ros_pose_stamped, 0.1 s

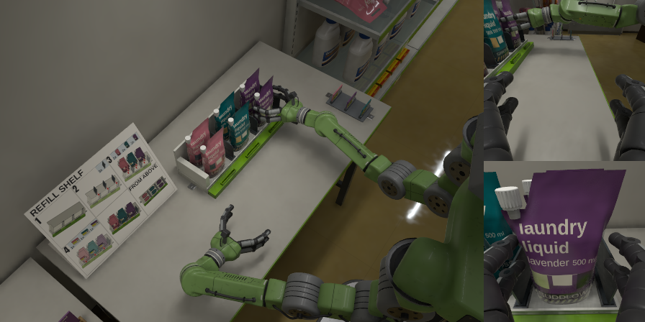R 769 -303 933, 98 -1 -20, -1 -100 0, 109, tips 19 -63 146, 18 62 147, -18 60 147, -18 -61 146. L 535 135 917, -1 -98 -21, -100 1 0, 124, tips 18 70 146, 18 -70 146, -18 -70 146, -18 70 147. Base. Camera 169 651 2195, 34 -45 -83, -80 -60 0
right_pose: {position: {x: 0.7691, y: -0.3028, z: 0.9331}, orientation: {x: 0.775, y: -0.004, z: 0.632, w: 0.001}}
right_gripper: {position: 0.1087}
right_thumb: {thumb_x: 0.0187, thumb_y: -0.0628, thumb_z: 0.1462}
right_index: {index_x: 0.0184, index_y: 0.0619, index_z: 0.1466}
right_middle: {middle_x: -0.0184, middle_y: 0.0605, middle_z: 0.1465}
right_ring: {ring_x: -0.0184, ring_y: -0.0613, ring_z: 0.1464}
left_pose: {position: {x: 0.5346, y: 0.1347, z: 0.9168}, orientation: {x: 0.547, y: -0.552, z: 0.443, w: 0.447}}
left_gripper: {position: 0.1238}
left_thumb: {thumb_x: 0.0182, thumb_y: 0.0697, thumb_z: 0.1463}
left_index: {index_x: 0.0184, index_y: -0.0701, index_z: 0.1464}
left_middle: {middle_x: -0.0184, middle_y: -0.0700, middle_z: 0.1463}
left_ring: {ring_x: -0.0184, ring_y: 0.0702, ring_z: 0.1467}
base: {forward: 0.0000, left: 0.0000, turn_left: 0.000}

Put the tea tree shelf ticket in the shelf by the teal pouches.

right_pose: {position: {x: 0.7691, y: -0.3028, z: 0.9322}, orientation: {x: 0.775, y: -0.004, z: 0.632, w: 0.001}}
right_gripper: {position: 0.1068}
right_thumb: {thumb_x: 0.0181, thumb_y: -0.0616, thumb_z: 0.1467}
right_index: {index_x: 0.0184, index_y: 0.0608, index_z: 0.1471}
right_middle: {middle_x: -0.0184, middle_y: 0.0613, middle_z: 0.1465}
right_ring: {ring_x: -0.0184, ring_y: -0.0620, ring_z: 0.1465}
left_pose: {position: {x: 0.5347, y: 0.1345, z: 0.9168}, orientation: {x: 0.547, y: -0.552, z: 0.443, w: 0.447}}
left_index: {index_x: 0.0184, index_y: -0.0708, index_z: 0.1459}
left_middle: {middle_x: -0.0184, middle_y: -0.0703, middle_z: 0.1462}
left_ring: {ring_x: -0.0184, ring_y: 0.0703, ring_z: 0.1462}
base: {forward: 0.0001, left: 0.0001, turn_left: 0.000}
